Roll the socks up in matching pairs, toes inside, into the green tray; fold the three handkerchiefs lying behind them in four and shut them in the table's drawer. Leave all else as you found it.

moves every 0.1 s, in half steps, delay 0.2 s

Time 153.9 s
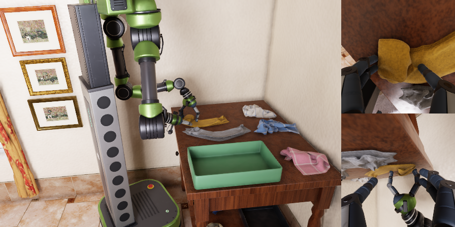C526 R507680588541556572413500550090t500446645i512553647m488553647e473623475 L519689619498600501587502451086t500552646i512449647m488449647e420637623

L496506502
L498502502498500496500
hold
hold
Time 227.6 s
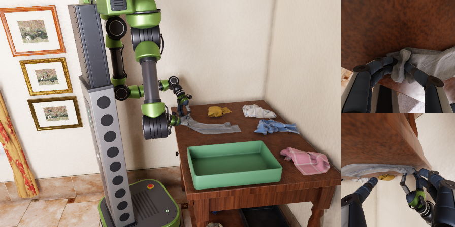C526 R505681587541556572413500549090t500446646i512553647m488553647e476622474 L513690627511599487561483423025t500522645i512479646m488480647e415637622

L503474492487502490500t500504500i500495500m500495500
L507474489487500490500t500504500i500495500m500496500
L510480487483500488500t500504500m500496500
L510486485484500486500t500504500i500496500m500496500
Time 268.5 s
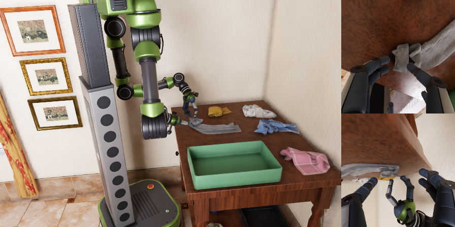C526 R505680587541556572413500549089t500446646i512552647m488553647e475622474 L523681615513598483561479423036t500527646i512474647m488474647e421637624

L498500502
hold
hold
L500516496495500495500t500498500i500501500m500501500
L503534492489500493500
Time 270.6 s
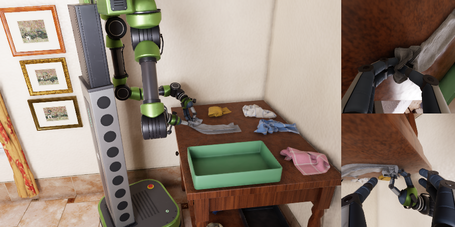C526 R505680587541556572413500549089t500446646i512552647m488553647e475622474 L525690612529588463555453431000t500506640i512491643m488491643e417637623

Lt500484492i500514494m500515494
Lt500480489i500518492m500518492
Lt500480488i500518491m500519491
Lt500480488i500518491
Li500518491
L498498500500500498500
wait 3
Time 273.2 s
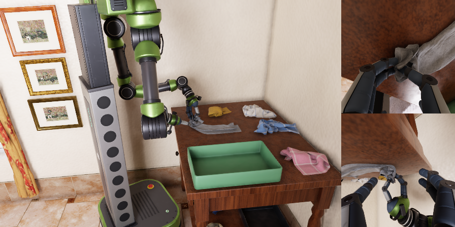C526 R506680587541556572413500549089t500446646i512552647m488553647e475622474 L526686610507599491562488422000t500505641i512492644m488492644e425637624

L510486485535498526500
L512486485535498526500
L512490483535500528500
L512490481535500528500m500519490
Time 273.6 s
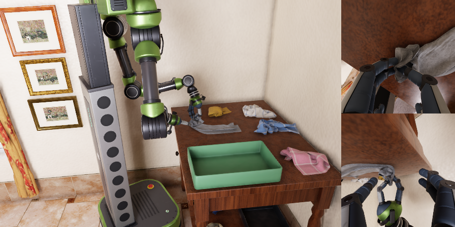C526 R506680587541556572413500549089t500446646i512552647m488553647e475622474 L528684609492599509562512422000t500505641i512492644m488492644e434636623

L512490481533500526500
L512492481531500524500
L510492483526500521500
L507494489518500514500i500519490
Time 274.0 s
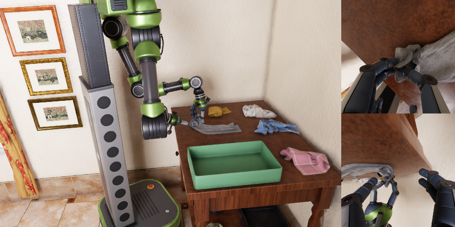C526 R506680587541556572413500549089t500446646i512552647m488553647e475622474 L530682606478594527558535427000t500505641i512492644m488492644e446634619

L503496494
hold
hold
hold
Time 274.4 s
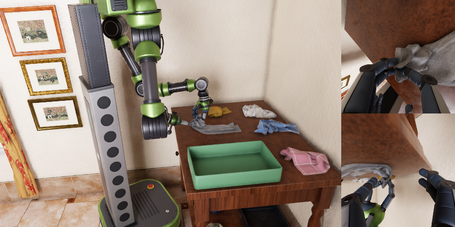C526 R506680587541556572413499549089t500446646i512552647m488553647e475622474 L531682605471588536555547431000t500505641i512492644m488492644e453631616

hold
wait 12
L500498498507500505500
L505496493517500512500
L510496487524500519500
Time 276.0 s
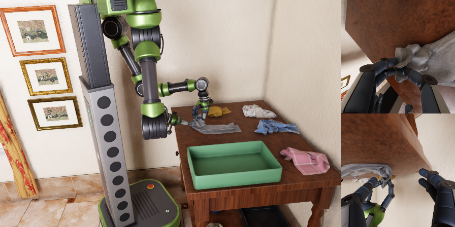C526 R506680587541556572413499549089t500446646i512552647m488553647e475622474 L531682605471588537555547431000t500505641i512492644m488492644e454631616

L512498483529500524500
L515500480531500524500
L515500478531500524500
L515502476531500524500
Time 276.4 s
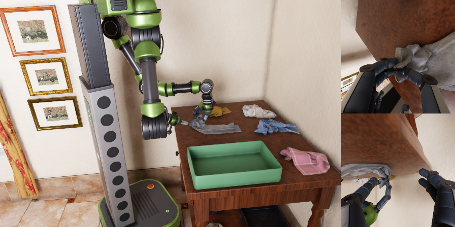C526 R506680587541556572413499549089t500446646i512552647m488553647e475622474 L532681603462580547550560438000t500505641i512492644m488492644e460628612

L517504476529502524500
L519508474530502522500
L517510476526500519500
L510506483518500514500
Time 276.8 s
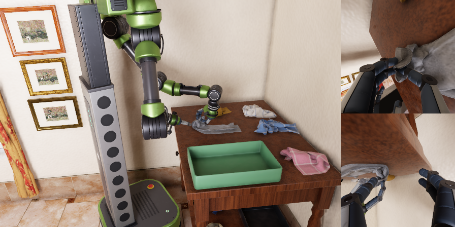C526 R506680587541556572413500549089t500446646i512552647m488553647e475622474 L535682600452565559540576449000t500505641i512492644m488492644e472619605

hold
L498500498
R496498502
hold
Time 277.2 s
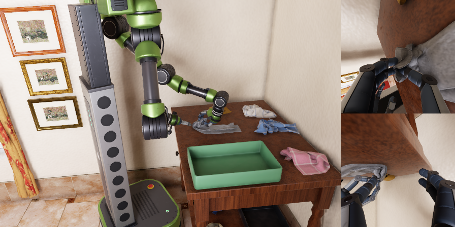C526 R506680587541556572413499549089t500446646i512552647m488553647e475622474 L537683597448555565534584457000t500505641i512492644m488492644e485607598

hold
hold
hold
hold
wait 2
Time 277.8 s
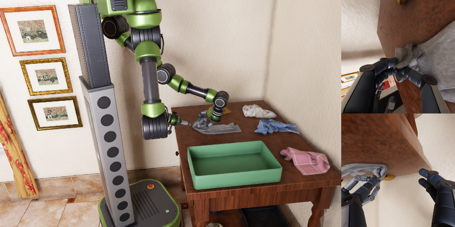C526 R505680587541556572413499549089t500446646i512552647m488553647e475622474 L537683597448555565534584457000t500505641i512492644m488492644e485606598

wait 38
L500502496493500493500
L505508489485500488500
L508512485480500483500
L510512485478500481500i500519491m500519491
L507506489480500483500t500487493i500513494m500513494
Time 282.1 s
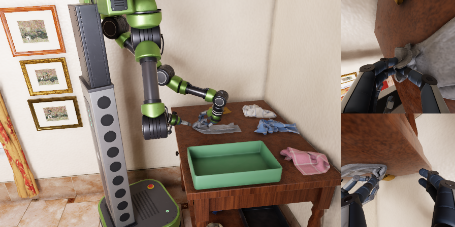C526 R506680587541556572413499549089t500446646i512552647m488553647e475622474 L538684596450559563537581454000t500505641i512492644m488492644e483608599

L505498491483500488500t500502501i500501499m500501499
L505496493t500513505i500492502m500492502
L505500493493500495500t500514505i500491502m500491502
L505500493491500491500t500516504i500489502m500489502
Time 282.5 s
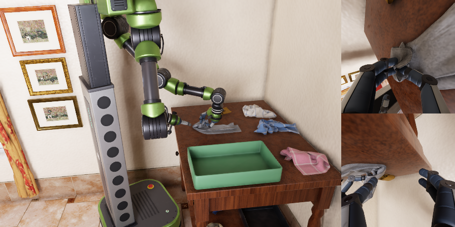C526 R505680587541556572413499549089t500446646i512552647m488553647e475622474 L540685594455569556543572446000t500506641i512491645m488491645e478614601

L505500493484500486500t500507501i500494501m500494501
L505498491478500481500t500502500
L505496493472500478500
L505494493469500476500
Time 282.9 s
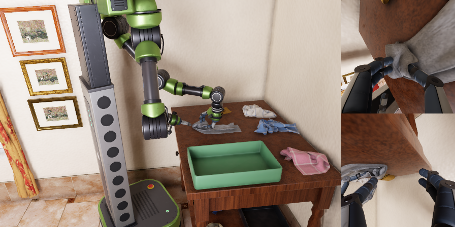C526 R506680587541556572413499549089t500446646i512552647m488553647e475622474 L541685592459575552547566442023t500521646i512481647m488481647e476616603

L505492493469500476500
L503494492478500481500
hold
L498498498495500495500
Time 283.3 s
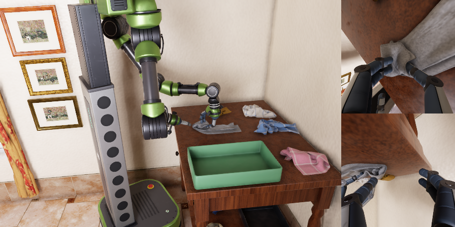C526 R505680587541556572413499549089t500446646i512552647m488553647e475622474 L542685591469586539554550432023t500521646i512481647m488481647e469622607

hold
hold
L498498502
hold
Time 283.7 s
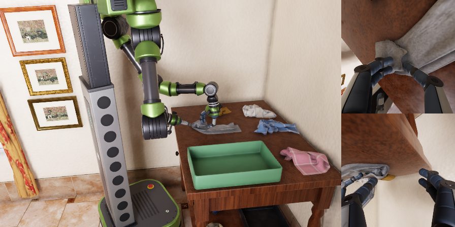C526 R506680587541556572413499549089t500446646i512552647m488553647e475622474 L543685590471589536555546430023t500521646i512481647m488481647e466624609

hold
hold
L498498502
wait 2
L496494502493500493500t500501500i500499500m500499500
L496490502485500488500
L496488502480500483500
L498486502478500481500i500499500m500499500
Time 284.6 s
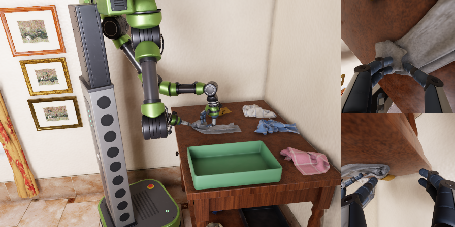C526 R506680587541556572413499549089t500446646i512552647m488553647e475622474 L543684590473590535556544430023t500521646i512481647m488480647e466624609

L496486503478500481500
L493484505478500483500
L493484507478500483500
L490482513478500483500t500503500i500497500m500497500
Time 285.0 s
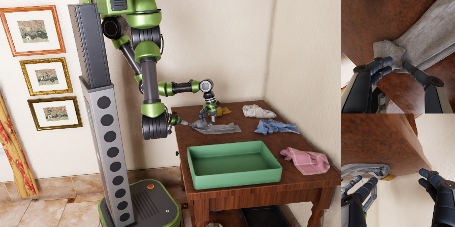C526 R505680587541556572413499549089t500446646i512552647m488553647e475622474 L543682590481595524559530425025t500521646i512480647m488480647e460628612

L481482522476500481500
L472480533474500479500t500503500i500497500m500497500
L460484548472500479500t500506500i500494500m500494500
L455490555474500479500t500503500i500497500m500497500
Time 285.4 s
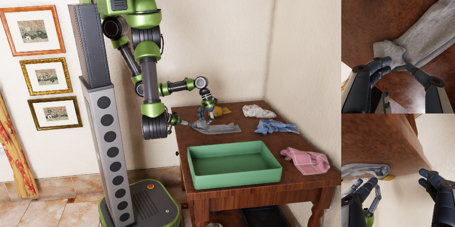C526 R506680587541556572413499549089t500446646i512552647m488553647e475622474 L541680592491599512562515423029t500524646i512477647m488477647e453631616

L457498551474500481500t500511500i500489500m500489500
L462506544476500481500
L469512537476500481500
L472514531478500481500
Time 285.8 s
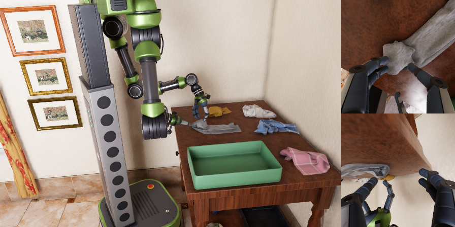C526 R505680587541556572413500549089t500446646i512552647m488553647e475622474 L535679599502600498562497422044t500531646i512470647m488470647e440635621

L479512522484500486500
hold
L493502505
hold
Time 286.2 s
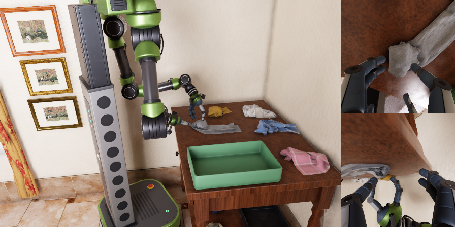C526 R505680587541556572413500549089t500446646i512552647m488553647e475622474 L532681604511599487561483423054t500536646i512465647m488465647e430637624

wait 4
L498500500
hold
hold
L500516498494500497500t500503500i500497500m500497500
L500530498491500493500t500504500i500496500m500496500
L500540498489500493500
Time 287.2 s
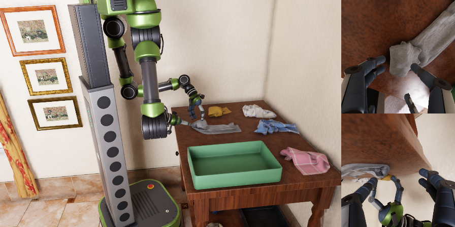C526 R505680587541556572413500549089t500446646i512552647m488553647e475622474 L532681604512598486561482423054t500536646i512465647m488465647e428637624

L498540500491500493500t500499500i500500499m500500499
L496530502491500493500t500499500i500501500m500501500
L495520505489498491500t500497500i500503500m500503500
L493510505487500488500t500494499i500505500m500505500
